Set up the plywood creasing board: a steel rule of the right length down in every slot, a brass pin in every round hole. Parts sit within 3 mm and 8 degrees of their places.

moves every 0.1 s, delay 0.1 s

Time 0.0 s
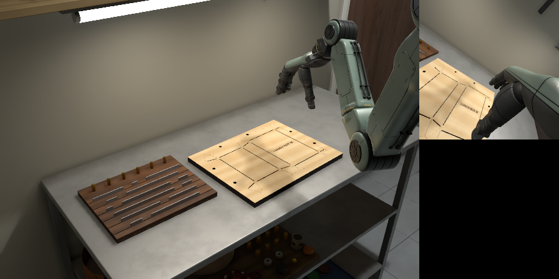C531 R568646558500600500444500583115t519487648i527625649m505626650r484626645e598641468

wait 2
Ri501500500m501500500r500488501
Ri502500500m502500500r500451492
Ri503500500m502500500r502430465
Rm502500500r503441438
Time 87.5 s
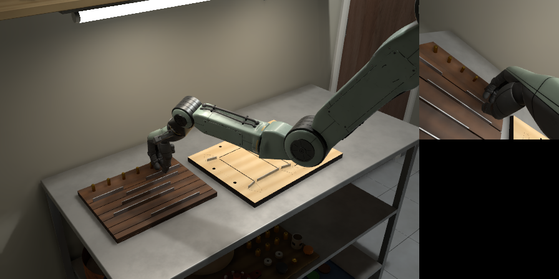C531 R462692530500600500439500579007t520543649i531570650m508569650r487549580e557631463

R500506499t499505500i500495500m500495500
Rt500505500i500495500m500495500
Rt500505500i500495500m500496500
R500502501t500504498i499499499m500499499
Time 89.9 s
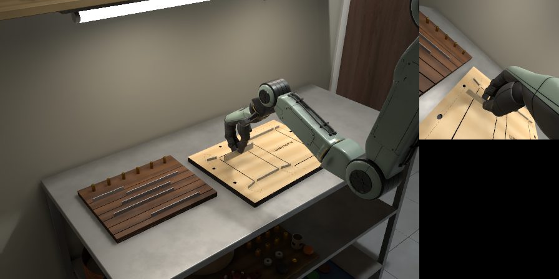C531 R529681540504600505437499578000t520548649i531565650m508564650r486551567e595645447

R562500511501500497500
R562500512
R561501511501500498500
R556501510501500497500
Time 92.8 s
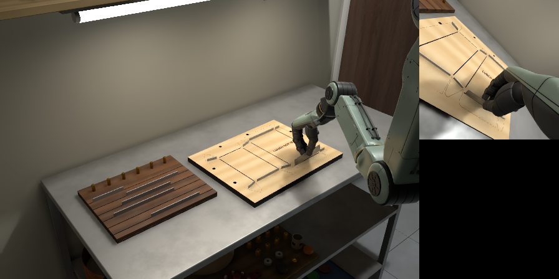C531 R579690548515599500442509581000t519548649i531564649m508565650r486551567e602646442

R501503497503493506500
R501504497501497508500
R502505499498499508500
R503504501495500507500
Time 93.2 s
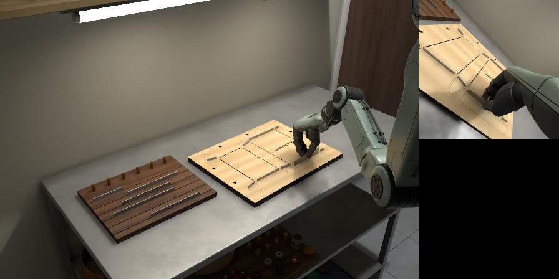C531 R580691547505600504436501577000t519548649i531565650m508564650r486551567e603646440

R502502501496500504500
hold
hold
hold
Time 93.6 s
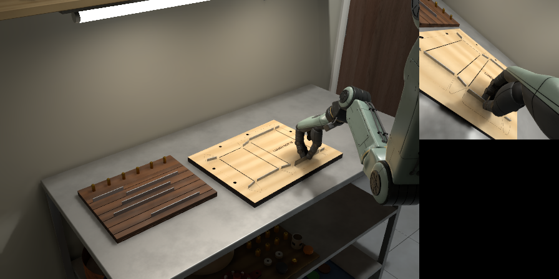C531 R580692547500600499436500576000t519548649i531565650m508564650r486551567e603646442

R500502501t500505499i499498500m500497499
R500504501t501500500i500499500m500499500
Rt500499500i500501500m500501500
hold
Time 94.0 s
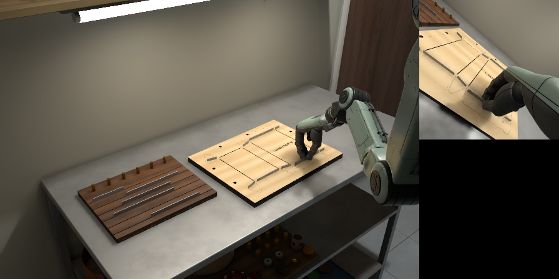C531 R580693547500600500436500576000t520547649i531565650m508565650r486551567e603646442

Rt500499500i500501500m500501500
Ri500501500m500501500
Rt500494500i500505500m500506500r500500501
Rt500491499i500509499m500509499r500498506
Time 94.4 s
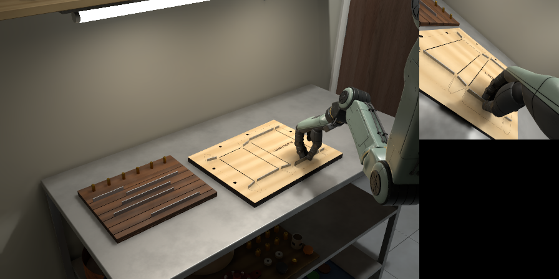C531 R580693547500600500436500576001t520546649i531567650m508567650r486551567e603646442

Rt500490500i500507500m500506500r500497508
Rt500492500i500503500r500497508
R500499500t500495500r500499506
R500492500t500498500i500499500r500500504
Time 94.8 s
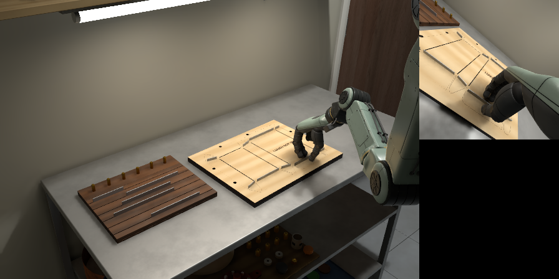C531 R580693547500600500436500576019t519536648i531574650m508574650r487548576e603646442

R498484500t500504500m500498499
R490479497t501509499i499498500m500497499r500501499
R479480492t500502500i500500501m500501500r500500501
R466486487500501500500t499500500i500499500m500501500
